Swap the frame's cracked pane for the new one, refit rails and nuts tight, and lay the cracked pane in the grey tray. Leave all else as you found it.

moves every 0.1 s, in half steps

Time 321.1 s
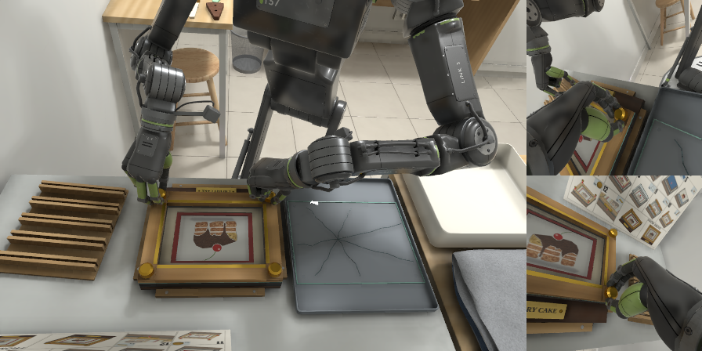C548 R454647366501600500466500406016t513531624i525562625m506562625r490540559l479540553e436626457 L510647366499600499578500437014t516466623i522430627m506443623r490460559l479460554e598607372

R500496502500476502500t497498499i501502500m500504500r500500502 L511496512502480498500t499504501i501502499m500492502
R500496502502420502500t497497499i501504500m500506500 L508496509502424498500t500506500i501499499m500492501
R500498502502392500500t500495500i500506500m500507500r500500502l501500502 L504498507502396500500t500507500i500496499m500492500r500500502l501500502e553526553
R498498502500386498500t503495500i499505500m500504500l500500502 L501500506502390500500i500497499m501494500l500500502e531552573
R498498500500386498500t504497501i498503501r500500502e448450476 L498500502500388500500t500504501i500500499r500500502l500500503
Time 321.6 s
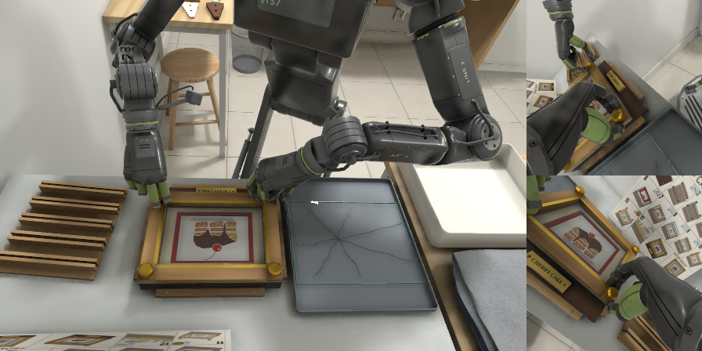C548 R455647366499600501532501405029t511525624i525568625m506570625r490540562l479539556e422617458 L512647368500600501600500497029t515474624i524428626m506430625r491460562l479461556e607612383

R498498498500388498500r500500502l500500502 L498500502500386500500m500499500r500500502
R500498498499388496500t502505500i499496500m500496500r500500503l500500503 L498498502500386500500t500496501i500511500m500509500r500500504l500500503e452570579
R500498500500384498500t501505500i500494500 L498498500500384500500t500495500m500510500
R502498502500406498500t501505500m500496500 L498498502498404500500t500494500i499506500m500505500
R502498502500452498500t501503500i500495500m500496500 L500500502498452500500t500497500
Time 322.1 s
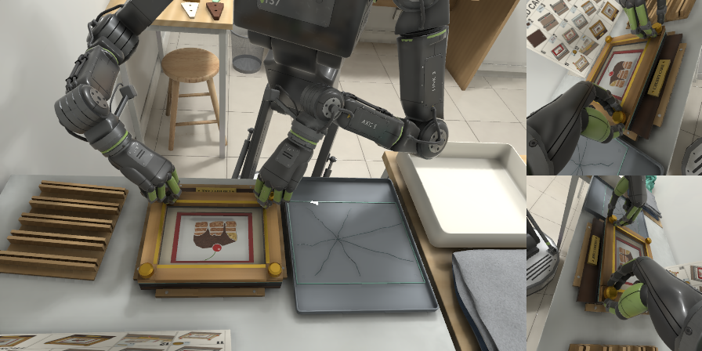C548 R454648366500600500597501477022t515528624i524564626m506566625r490540566l478539559e419606441 L511647368499600501555500583020t514472625i524437626m506437625r491460566l479461560e595629402

R502498502500510500500t500503500m500496500 L502500502500510498500t501493498i499504499m500502499r500500499l500500499
R500498502500570502500t500499500i500499500m500498500 L502500502500568498500t502490497i499506498m500504498r500500497l500500497
R500500502500604502500t501505499i499497499e491534579 L502500502498604500500t502489497i499508498m500505498
R502500502498614500500t502511497i499494498m500497498r500500498l501500498e517552576 L502498502500614502500t501489497i499508498r500500497l501500497
R500498502498612500500t503517495i498492497m500494497r500500497e538558560 L502498502500614502500i499510497m500504499r500500497
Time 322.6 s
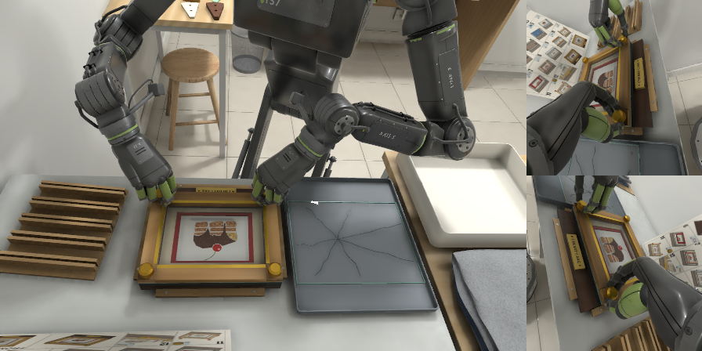C548 R455648366500600500567501426018t514530624i524561625m506564625r490540565l479539559e420613454 L511647368500600500593500537016t515469624i524436626m506439624r491460563l479461557e606619390

R500498500498614500500l501500497 L502498502500614502500t500489497i499511497m500505499l501499498
R498496498498614502500t503516495i498493498m499492497r500500497 L502496502500612500500t500488497i498512497m499506498r499500497l500500498e475460438
R491496498499616504500m499491497r500500497l500500498e582554492 L502496502502614500500t501488496i498513496m499507497l500500498
R494496501500604502500t500509497i499496499m500494498r500500499 L503496504502604500500t500493498i499510497m500505498r500500499l500500499
R494496503500558502500t498502500i500499500m501500500r500500501l500500501 L505496507502560500500t499499500i501505499m501499501r501500501l500500501
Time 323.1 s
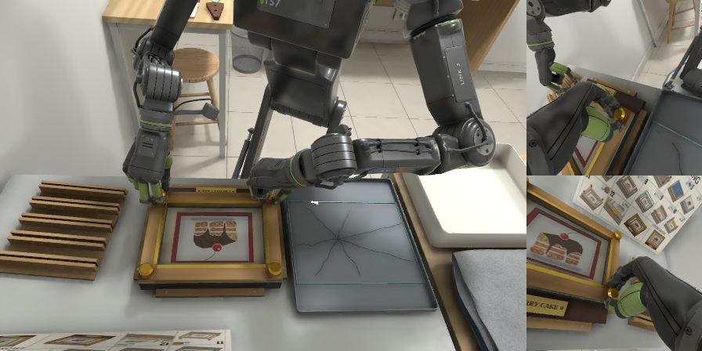C548 R455647366501600500470500404015t517531624i524560625m506563624r491540561l479539555e438627457 L510647366499600499580500440014t516466623i522431627m506443623r490460559l479460554e598608373

R497496505500502502500t497499500i500501500m501503500r500500502 L511498512502506498500t499503500i501502499m501494502
R497496505500442502500t497498500i500503500m500505500 L508498511502444498500t501506500i501498499m501493501
R498496502500400502500t497496499i500504499m500506500 L506500509502402498500t501508500i500495499m500491500r500500501l501500501
R498498502500386500500m500502500 L503500506502390500500i500496499m500492500r499500502l500500502e550526555
R500498502500386498500 L501500504500388502500t500504501i499499499m500494500
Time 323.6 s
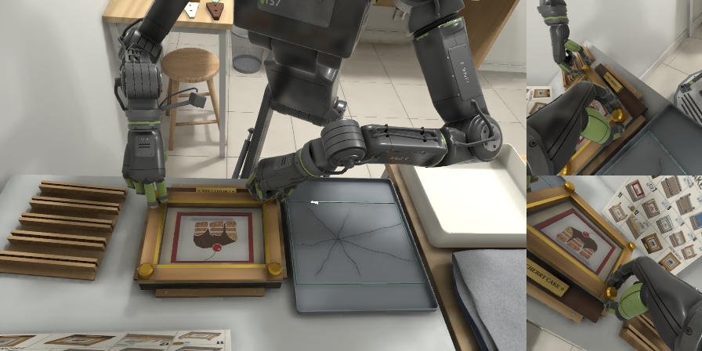C548 R455647366499600500524501403025t514527623i524565624m507569625r491540563l479539557e426620458 L512647368501600500599499489029t515474623i524428626m506431625r491460562l479460556e607611381

R500498500500386498500i500503500 L498500502500388500500t500502501i500502500m500499501r500500502l500500502
R500498498499386496500t501503501i500499501m499497501r499501503l500500503 L496498503500388500500t500496501i500507500m500506500r500499504l500501503e465566572
R500498500499384496500t501502501m499497501e497462425 L498498502500384500500i500510500m500508500
R502498502499390496500t501503501m500496501 L502500500500390500500t500495500i500506500m499502499
R504498501500434498500t500504500i500496500m500496500r500500501 L506502499498432498500t500499500m498506498
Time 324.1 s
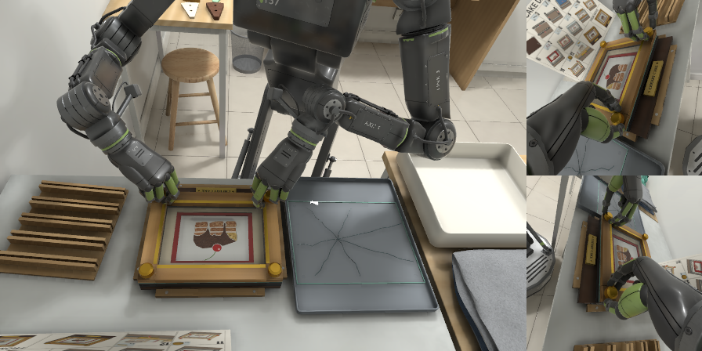C548 R454648366500600500596500473021t515528624i524564625m506564625r490540566l479539559e420608443 L510647368498600501560500580027t515472625i524437626m509424628r490459566l478461559e596627400

R502498500500486500500t500504500m500501500 L511502496497484496500t501494498i500501499m497509496r500500499
R504500501500548502500t500503499i499498499m500499499 L513502495497544496500t501489497i499504498m497514496r500500497l501499498
R502500502500594502500t501509497i499496498m500495498r500500498l500500498 L513500495497590496500t501483495i499506498m497516495l501499497
R502498502500612502500t502516495i498494498m500492497r500500497 L512500498500610498500m498516495r500500497
R500498500500616500500m500492497r500500497l501500497e511538567 L507498495500614500500i499506498m498512496r500500497l501500498
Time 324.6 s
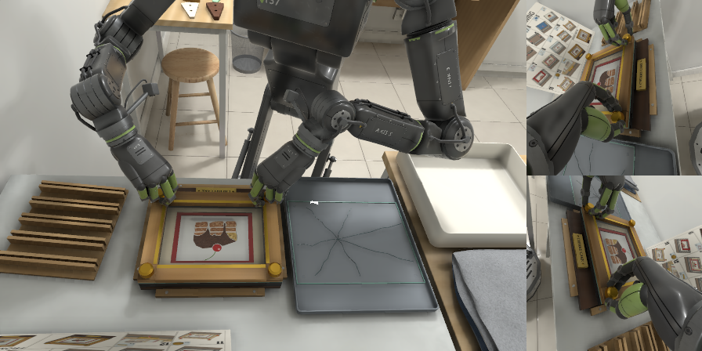C548 R455648366499600501573501432017t514531624i524562625m506564625r490540564l478540558e419612452 L511647368500600500589500545020t520468624i524437625m506428626r490459563l479460557e606619391

R500498500498614500500t503515495i499494498m500491497r500500497 L504498497500614500500i498508498l500500498
R500498500498612502500r500500497l501501498e552552526 L502496502500612502500t494487496i498511497r500500497l500500498e488454437
R500496500498614502500i499495499r500500497l501500498 L501496506502616502500i498510497m503507498l500500498
R500496502498614502500t503516495i499496499r500500497l500500498 L501496504500616502500t500489497i498515496m501505499r500500497l500499498
R500494502498580502500 L503496506502582500500t501487496i499514496m500504499l500499498
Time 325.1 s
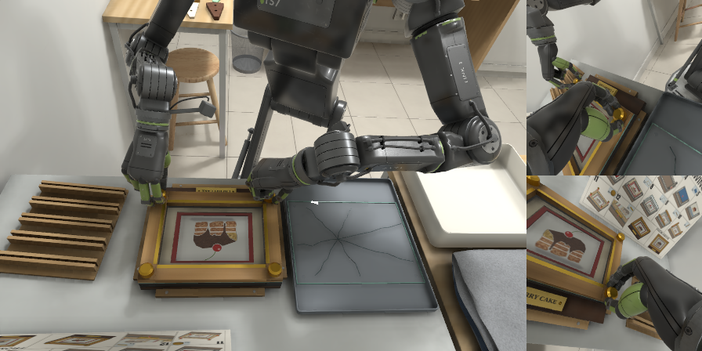C548 R455647366500600500476500403016t515531624i524561625m507563625r490540560l479540554e435625457 L511647366499600499583500444016t516465623i522430627m506438623r491460559l479460554e600607373

R500494502498532502500r500501497l500500498 L506496511502536500500
L511496512t501489496r499499498l500499498
hold
R500494502500500500500t500514496m499494498r500501499l500501499
R500496502t500506499i500498500m500497499 L509498515504502497500t501493498i501513497m500498501r500500501l500500501
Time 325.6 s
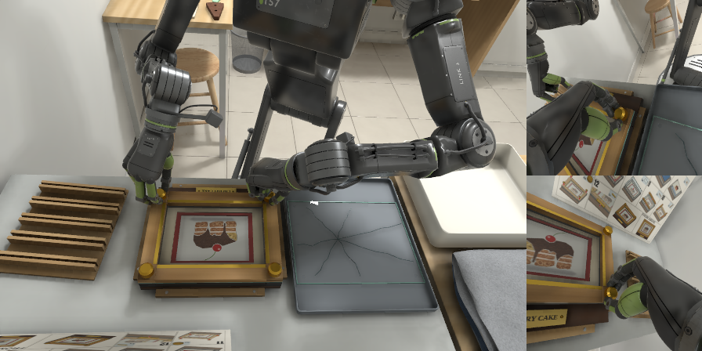C548 R454647366500600500462500408016t516531624i524562625m507563625r490541557l479540552e438627456 L510647366498600499575501434013t515464623i521430627m506440622r490459556l478459551e598607372

R500496502500494502500t500499500i500501500m500501500r500500501l500500501 L509500515504498497500t501503500i502507498m500494502l500501503
R500496502500456502500t500497500i500503500m500503500r500499501l500499501 L509500515504462497500t501511501i501501498m501491502r500501506l501502507
R500496502500410500500t500496500i500505500m500505500 L509498513502418498500t501511501i502500499m501492502r500501505
R500498502500390498500t500496500 L504498507502394498500t502509501i501499499e548530558
R500498500500388498500t500498500 L498498502502390500500t500504500r500500502l500500502e524552573
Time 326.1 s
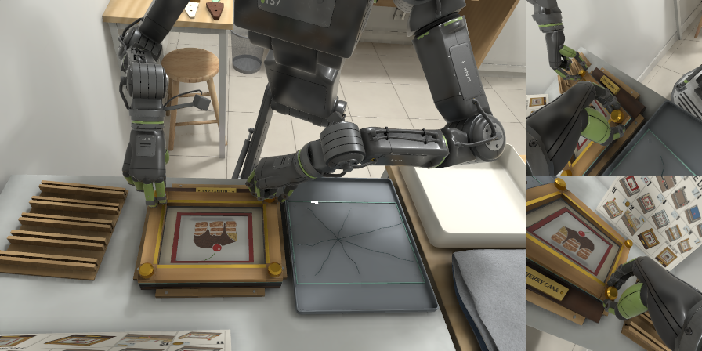C548 R455647366499600500516501401026t516526624i524566625m507568625r490540558l478540553e426620459 L512647368500600500598500481030t515476624i523430625m507431625r490460562l479461558e606610379

R498498498500386498500t500499500i500502500m500501500r500500502l501500502 L498500500500388500500t500501500r500500502
R498498498499386496500t499501500i500501500m500499500r500500504l501499504e472458450 L498498500500388500500t500498500m500502500r500500503e478566574
R500498500499386496500t499505500i500501500m500496500r500500508l501499506 L498498500500386500500t500495500i500509501m500505500
R504498501500384498500i500501500 L502500500500384498500t500495500m499502499
R504498501500416498500t500504500m500496500 L506502499500414498500t500495500i500505500r500500501
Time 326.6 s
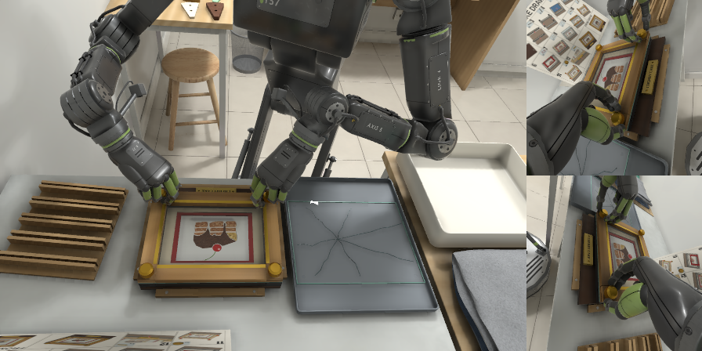C548 R454648366499600500594501467023t515529624i524568625m506565625r491540565l479539559e419608444 L510647369499600501565500576027t515473624i524436626m509425627r490460565l478461559e597628400

R504498501500466498500t500504500i500501500m500501500 L510502498498462498500t500496500i500503499
R504498501500524500500t500503499i500499500m500499500 L513502495497522496500t500499500m497505498
R504500501500578502500t500509497i499496499m500496498r500500497l500501498 L515502495497578496500t500496499i500503500m497507498
R504500501500608502500t501515495i499493498m499492497l501500497 L511500496498606498500t500490497i499505499m498510497r500500497l501500498
R502498502500614502500i499494499r500500497l501500497e520550571 L507500496498612498500t497483495i498508498m499512497
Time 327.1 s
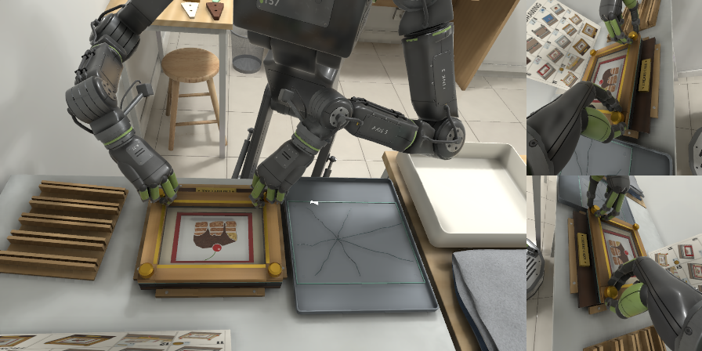C548 R454648366499600500579501438018t512531623i523565624m506563624r491540564l479539558e418610451 L511647368500600500585500552023t517471624i524438626m507428626r490460565l479461559e604622394

R504498501500614500500t505515495r500500497l501500497e545562554 L504500499500614500500t500484495i498511496m499509497r500500497l501500497
R502498500498614500500t508515496i499495499 L504500497500614500500i498512496m500505498r500500497e501446431
R502498500498614502500t506514496m500493498r500500497l500500498 L503500495500614500500t500486496i498512496m500504499r500500497l500500498
R504496499498616502500r499500497l500500498e590556490 L504500499500616500500t498487496m500503500r500500497l500500498
R504496499498598502500t502508498i499498500m500496499r500500499l500500499 L504498501502598502500t497492498i500508498m500501500r500500499l500500499
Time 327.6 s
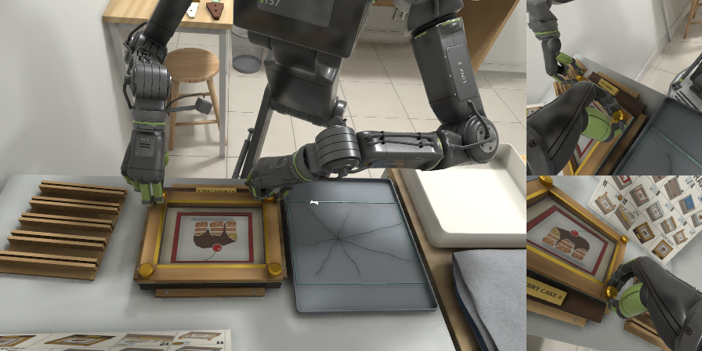C548 R454648366500600500484500401015t511532623i524564624m506562624r490540560l479539554e434625458 L511647367500600499587500452018t521468624i522433627m506438623r490460561l479460555e601609375

R502496500498550502500t500501500i499500500m500501500r500500501l500500501 L505500507504552499500t499499499i501504499m500498500r500500501l500500501
R502496502500490502500t500499500i500503500m500503500 L508500511502494498500t500502500i501502499m500495500
R502496502500432500500t501497500i500505500m500505500 L511500512502436498500t500504500i501499499m500494500
R502496502500396500500r500500501 L510498508502400498500i501499499m500498500r500500501e559518550
R500496500500388500500 L503498504502390500500i501499500m500501500e538542570
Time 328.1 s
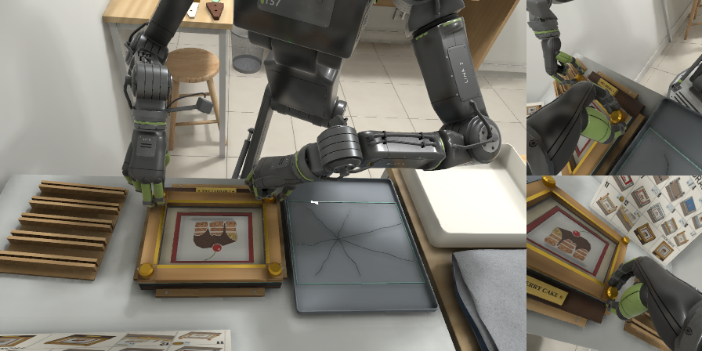C548 R455648366499600501508501400024t511528624i523568624m506566624r491540561l479539555e429622459 L512647368500600500596500472025t520472624i522431626m506432623r490460562l478460556e605610379

R498498498500388498500i500498500 L498500500500388500500i501500500e512560579
R496498499499388496500t501498500i500499500m500501500r500500502l500500502 L498500500500386500500
R498498498499386496500t504504501i501496501m501497501r499500505l500500505 L500500500500386500500t495497500i501507499m500496502r500499504l500501504
R500498500498384498500t504503501i501494502 L500500500500386500500
R502498500498398498500t503504500i500498501 L502500500500398498500i500506500
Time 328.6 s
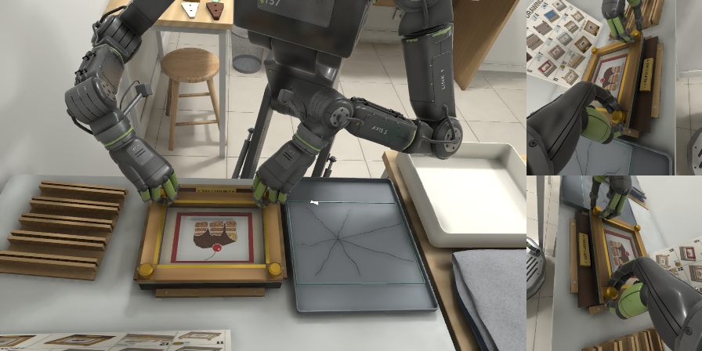C548 R454648366499600500586501449021t514528624i524565625m506565624r490540565l479539558e419609446 L511648368499600501578500563023t517471624i524435625m506431624r490460564l478461558e599627400

R502498502500444498500t501501500i500499500 L502498500500442498500t500499500i499500500m500501500
R502500502500500500500t500508498i499498499m500498499r500501499l500500499 L502500500498498498500t501493498i499504498m500504499r500500499l501499499
R502500502500558502500t500514496i499493498m499495498r500500497l501500497e497524547 L502502502498560498500t502489497i499506498m500506499r500500497l501499497
R500500502500600502500t501518494i499492497m499493497 L502502502498602498500t502487496i499507498m500505498
R502500502500614500500r500500497l501501497 L504500499500614500500t501487497i499507498m500504499r500500497l501500497
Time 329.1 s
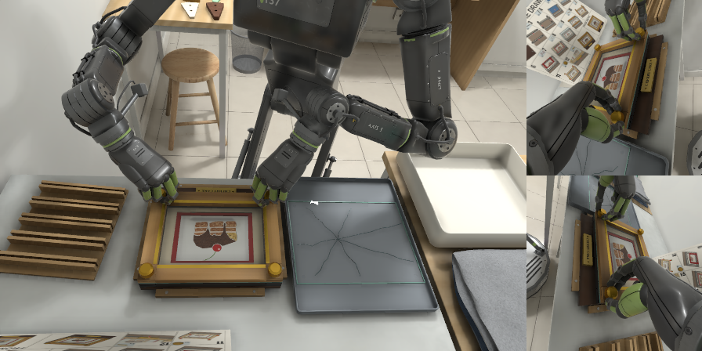C548 R454648366499600500584501445017t512531624i524563625m506563624r490540564l479539557e419611449 L511648369500600500580500559017t517468623i524437625m506435624r490459564l479460557e602624396

R502500500500614500500t505516495i499492498m500493498r500500497e516540562 L504500497500614502500t498488497i499507498m500504499r500500497e542434422
R500498500498614502500t508517495i498493498r500500497l500500498 L502498498500612502500l500500498
R498498500498616502500t511517496r500500497l500500498 L502498498500612502500t497487496i499510498m500505499r500500497l500500498e483456434
R496498499498618502500e580556501 L502498498500616502500i499510497m500505498l500500498
R500498500498612502500t503512497i499495499m500494498l500500499 L502500500500612500500t499489497i499509498m500504499
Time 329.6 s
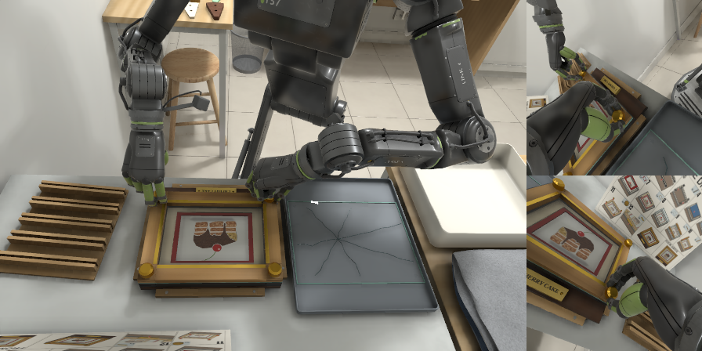C548 R455648366500600500504500400015t511532624i524562625m506563625r490540560l479540554e431623458 L511647368500600499595500469018t518468624i523433626m506436624r491460560l479460554e602610377

R500496500498570502500t500505499i500498500m500499500r500500501 L503500506502570500500t499496499i500505499m500499501r500500501l500500501
R498496502498516502500t498500499i501501500m500502500l500500501 L506500511502518500500t500501500i501503499m500495501
R499498504500454500500t499498499i500504500m500505500 L509500513502458498500t500504500i501501499m500493501
R498498502500408500500t500497499i500506500m500506500 L506498509502410498500t501504500i501498499
R498498500500390500500t503494500i499507500m500507500r500500502l500500502 L503498504502390500500m500498500e552524555
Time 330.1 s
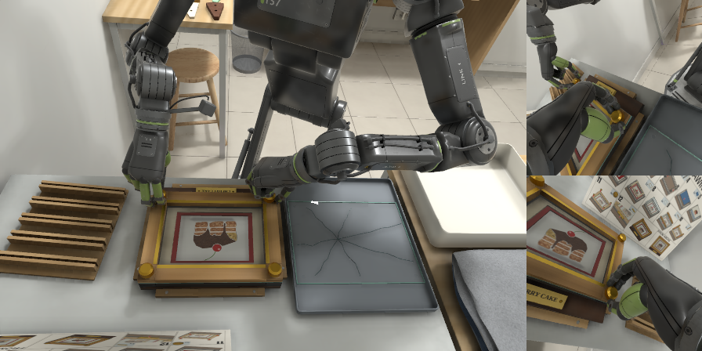C548 R455647366499600500499500400022t509529623i525565625m506567625r490540561l478540555e430623459 L512647368500600500594500465024t517471624i522431626m506432624r491460560l479460555e604610378

R498498500500388498500t504495501i499506500m500504500 L498498500500388500500t500503500i501498500r500500501
R498498500499388496500t504497501i499505501m500501500r500500502 L498500500500388500500t499503500i501500500r500500502l500500502
R500498498499388496500t503503501i500501501m500498501r500500504l501499504 L498500500500388500500t497498500i501504500m500502501r499500505l500501505e474564572
R502498498500386498500t502505501i500491501m501491501 L500500500500386500500i500506500m500503501
R502500500498388498500t501505500m500496500 L502500500500388498500i500505500m500504501
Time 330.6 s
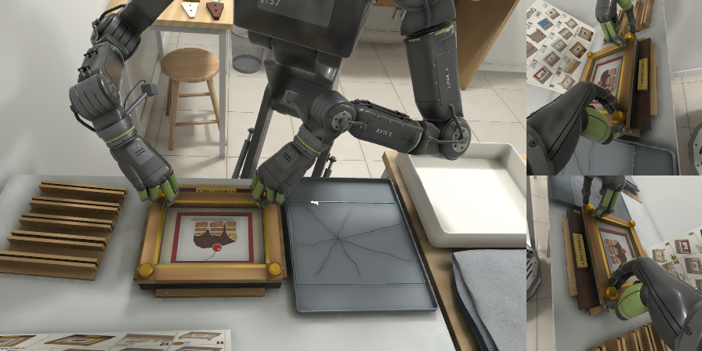C548 R454648366499600500587501451025t514527625i524568626m506566625r490540565l479539559e418609448 L511647368499600501576500564023t515472624i524433626m506433625r490460565l478461559e602624396

R500500502498424498500t501505500i500494500m500495500 L502500502500424498500t500497500i500506500m500505500r500500501
R500500502500474500500t501504499i500499499m500499500 L501500504500474498500t501499500i500502500m500501500
R501500504500536502500t501509497i499497498m500497498r500501498l500500498 L500502502500536498500t501493499i499504499m500502499r500500499l501499499
R501502504500588502500t501515495i499493497m500495497r500500497l501500497e491532569 L500502502500588498500t501491497i499505498m500502498r500500497l501500497
R503500504500612500500t502516495i499492497m500494497r500500497 L503502504500612500500t501489497i499506498m500504498l501500497
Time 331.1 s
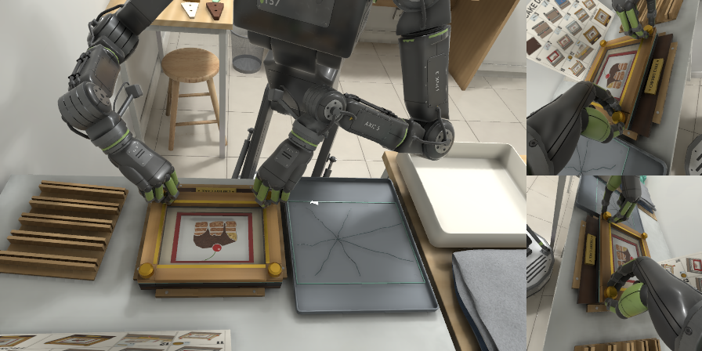C548 R454648366499600500588501453017t513531624i523563625m506563624r490540564l479539558e418609447 L511647368500600500575500566018t516470624i524437626m506437624r490460565l479461558e600625397

R502500502500614500500t504515496m500493498r500500497l501501497e528554568 L502500502500616502500t499489497i499507498m500504499r500500497
R502498502498614502500t508515496i499493498r500500497 L502500502500614502500t499489497m500505499r500500497l500500497
R500498500498616502500t510515496m499493498r500500497l500500498e559558531 L502500500500614500500t499488497i499508498m500506498e495448434
R500498500498616500500t508516496m499492498r500500497l500500498 L502500500500614500500t499487497i499509498r500500497
R500498502500618500500 L502500502500618500500t499486496i499510497m500506497l501499498
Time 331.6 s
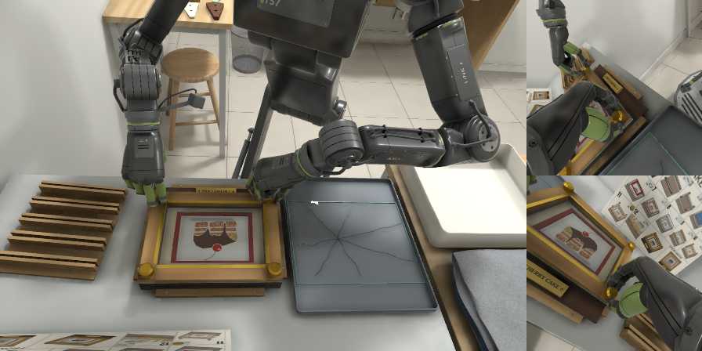C548 R454648366500600500502500400015t510531624i524561624m506562624r490540560l479540554e430623459 L511647368500600499594499467016t516469624i524437625m506438625r490460560l479461554e604609378

R502496502498590502500t503516495r500501497l500501498 L502498502500590502500t499485495m500507497r500499498
R502496502498544502500 L502498502502542502500
Lt499486495r500499498l500499499
Rt503515495r499501499l500501499
Rt502514496i499494499m500493497
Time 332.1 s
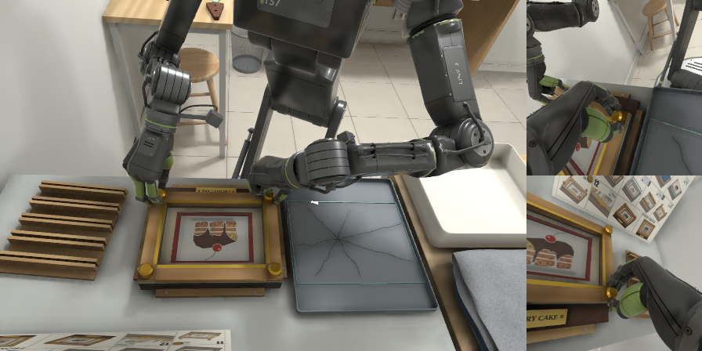C548 R454647366500600500462500408015t509532623i524562624m506562625r490541557l478541552e440628456 L511647368499600500574501433016t515468624i524437625m506437625r490459557l479459552e597607372

Rt502512497i499495499m500494498r500501499l500501499 Lr500499499l500499499
Rt501506499i499497500m500497499 Lt500492498i499505499m500504499
Rt500501500i500500499m500499500r500499500l500499500 Lt500499500i500501500m500501500r500501500l500500501
Rt500498500i500502500m500502500r500499501l500499501 Lt500502500i500498500m500498500r500501501l500501501
R500498502t500497500i500504500m500504500 Lt500504500i500496500m500496500
Rt502493500i500507500m500507500r500500502l501500502 Lt500506500i500494500m500494500r500500502l500500501
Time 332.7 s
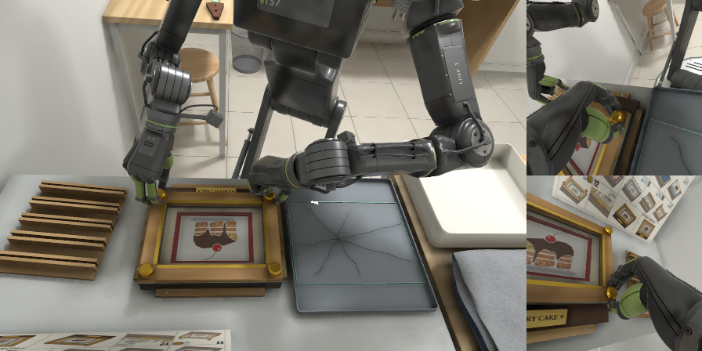C548 R455647366500600500462500408022t508529624i524565625m507566625r490541557l478541552e440628456 L511647368500600500574501433023t515471624i524434626m506434625r490459558l478459552e597607372

Rt505494500r500498503 Lt500506500m500494500l500500502
Rt505496500r500499505l501498503 Li499497500r500499504l501502503
Rt504499500l501497503 Lm500499500r500500504l501502503
R500498502500478500500i500501501l501498503 L500498500500478500500l501502503
R500500502500430500500r500500502l500500502 L500498502500432498500r499500502l500500502
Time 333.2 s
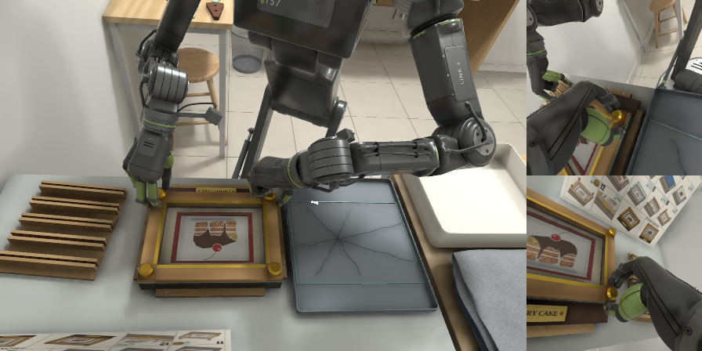C548 R455647366500600500468500405031t514524624i524570625m506570625r490539562l479538556e439627457 L511647368500600500578500438032t515476624i523430626m506429625r491459562l479462556e599607373

R498500502500396500500t501504500i499491500m500495500r500501504l500501503 L501498504500398498500t500496500i500506500m500510500r500500504l500499503e556520548
R499500504502388498500t501509501i500495500m500495500l500501503 L499498504500390500500t500492500e540544570
R498500502500406498500t501504501i500494500m500495500 L498498502500406502500t501494499i500503499m500501499r500500502
R498500500500452498500t500504500i500496500m500495500 L500500500500450502500t501493499i500503499m500501498r500500498l500500499e503528538
Rt500503499i500498500m500499500 Lt501491498i500506499m500504498r500500497l500500498
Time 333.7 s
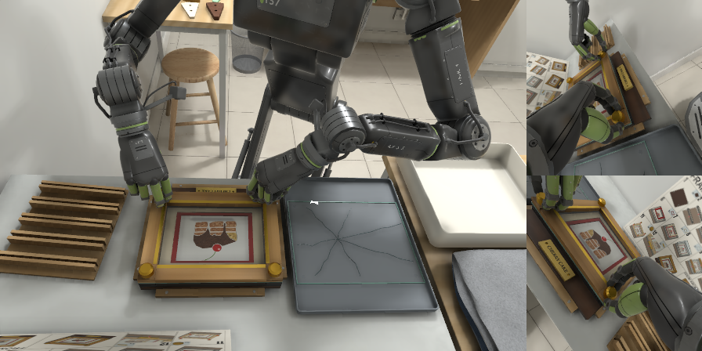C548 R454648366500600500547500412020t515528625i524563626m506563625r490540566l479539560e422616457 L511648368499600501599500513019t515470624i524435625m506435624r490459565l479461559e607615386

R502500502500502500500t501515495i499494497m499495497r500500498l500500498 L502498502500502500500t501491498i499507499m500505499r500500497l500500497
R500500502500520500500t503528490i498488496m499490495r500500497 L500498502498520500500t501490497i499507498r500500497
R502500502500562500500t504534485i498485494m499487493l501500497e535532513 L500500502498562498500t501489497i499508498m500505499l500499498
R502500502500598500500m500487494r500500497 L500500500500598498500t500488497i499508498r500499498e469470445
R502500500500614502500t506533485i497484494m500486494r500500497l501501497 L502500500500612500500t500487496i499508498m500505498
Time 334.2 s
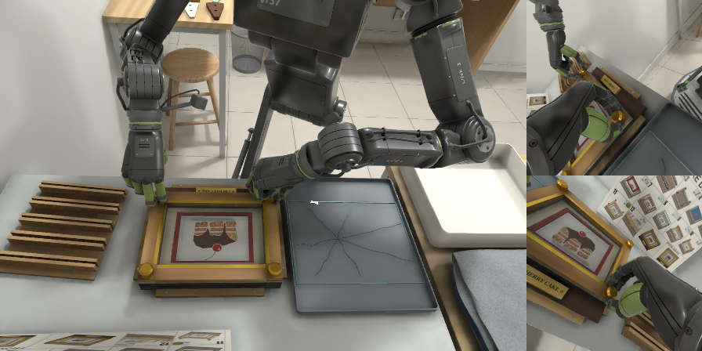C548 R454648366500600500497500400015t513532624i525561624m506562624r490540562l479539556e429622459 L511647368500600500592500462016t516468624i524436625m506437625r490459561l478460555e604611380

R502498500500600502500m500485494r500500497 L500500502500598502500t500486496i498509498m500506498l501500499
R502498502498556500500t507532486i497485495m499486494r500500497l500500498 L500498502500554502500t500485495i498509497m500506497r499500499
R500498502t507530488i497487496r500500497l500500498 L502498502500516500500t500484495i498510497m500507497
R500498502500504502500t507527489i498489496m499488495l500500498 Lt499483494r500500498l500500499
Rt506524491i498490496m499490496r500501498l500501498 Lt499482494i498511497m500508497r500499498
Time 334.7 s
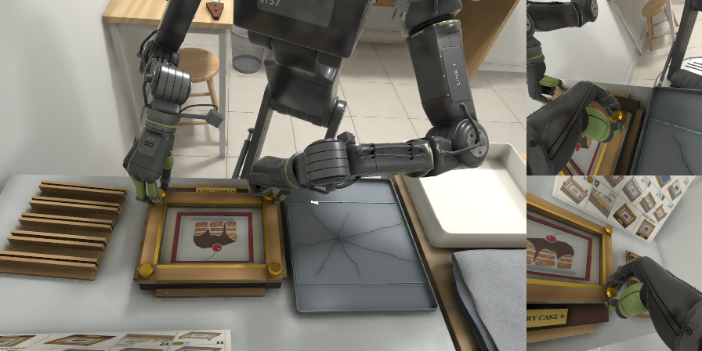C548 R455647366500600500462500408016t514531624i524561625m507563624r491540558l479540553e439627456 L511647368499600500574501432016t517468624i524436625m506437624r490459559l479460554e596609373

Rt505521492i498491497 Lt499481493i498512496
Rt504516495i498493498m499493497r499501498l500501499 Lt499480493m500509496
Rt503512497i499495499m500495499 Lt499483494i499511497m500508497
Rt501505499i500498499m500498499r500501500 Lt500493498i499505499m500503499
Rt500500499i501500500m500501500r501500501l500499501 Lt500501500i500499500m500499500
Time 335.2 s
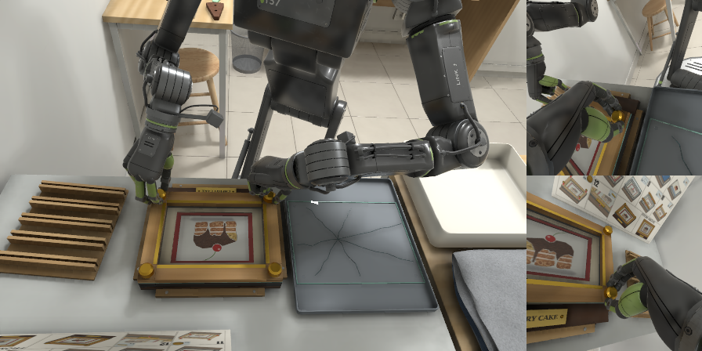C548 R454647366500600500462500408018t514530624i524562625m506563625r490542557l479541551e439627456 L511647368499600500574501432016t516468624i524436626m505437625r490458558l478460554e596609373

Rt500498500i500502500m500503500 Lt500503500i499497500m500497500
R500498502t500496500i500505500m500505500 Lt500504500i500495500m500495500
Rt501493500i499508500m500507500r500499502l500500502 Lt500507500i500494500m500494500r500501502l500500502
Rt501495500i499509500m500504500r499499504l500500503 Lt499506500m501494500r500501505l500500503
Ri499505500l500499503 Li500499500m501498501l500500503
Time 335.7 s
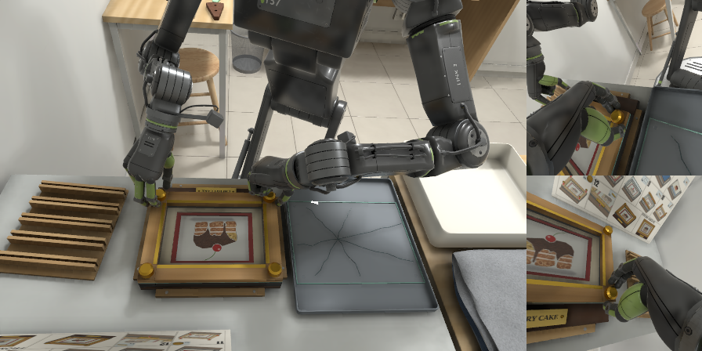C548 R455647366500600500462500408033t515523624i524571625m506570625r490540560l478540555e439627456 L511647368500600500574500432031t516476624i524429626m506429625r490459562l478460556e596609373

R500498502500496500500l500500502 L498498502500498500500r500501504
R500498500500460500500r500500502l500500502 L498500502500460500500m500501500r500501503l500500502
R500498500500414500500t500504500i500499500m500498500r500500505l501499504 L500502502500412498500t500497501i500505500m500504500l501501503
R498498502500390498500t500510500i501490500m500491500r500500504 L502500502500390498500t500491501i500506500m500505500
R498500502500388498500t500505500 L500500500500388500500t500494500i500501499r500500501e538532560
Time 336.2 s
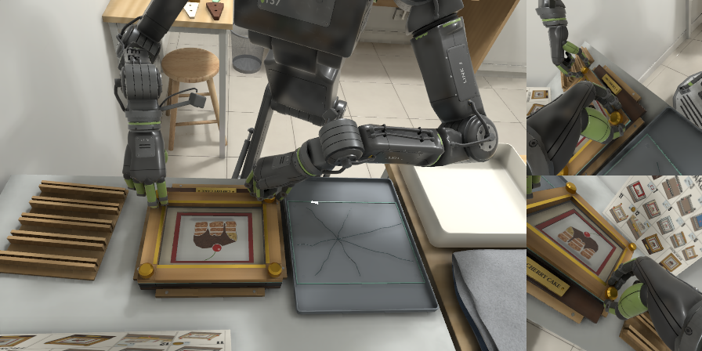C548 R455648366499600500525500403022t515529624i524566625m506565625r490540566l479539559e427621459 L511648369501600501599499489023t515471625i525432626m506433625r490460566l479461560e605611380

R498498500500422498500t500504500i500496500m500496500 L501500494498422502500t500495500m500505500
Rt500502500i499499500m500499500 L502500489498468500500t500498499i498504499m500501500
Rt501514496i499494498m500493497r500500499l500501499 Lt501485495i497510498m499507497r500500498l500500498
R502500500500504500500t503526490i498487496m500487494r500500497l501500497 L502500498500502500500t502475490i498515496m499511495r500500497
R502498502500536500500t504533485i498485495m499485493l501500497 L500500502498534500500t502474490m499513495r500500497l501500497
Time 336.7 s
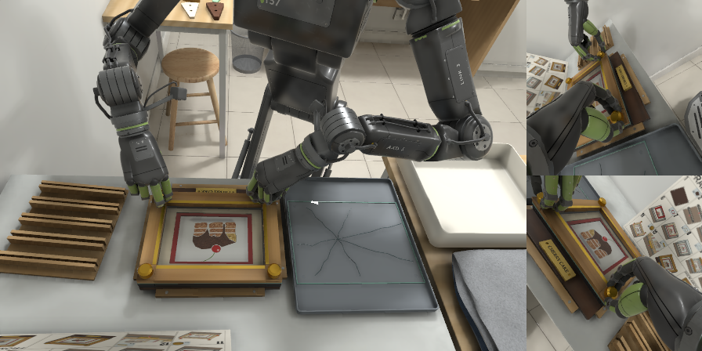C548 R454648366500600500543500410016t515531624i524562625m506563625r490540564l479539558e421616457 L511648368500600501600500508016t516468624i524438624m506434625r490460564l479461558e607615386

R502500502500578500500r500500497l501500497e545542513 L500500500498578500500t502472488i498511497m499515494r500500497
R502500500500606500500t504532486i498485495m499484493r500500497l501500497 L500500500500606500500t502469486i498512496m500516493r500500497l501499497e460472443
R500498500500614502500r500500497 L500502502500614500500t499469486i498513496r500500497
R498498500498584502500t505530486i497487495r500500497l500500498 L498500502500584500500t496470486i498514495m500512494r500500497l500500498
R498498502498538502500t504528488i497489496m500485494r500501497l500500498 L498500502500538500500r500499497l500500498
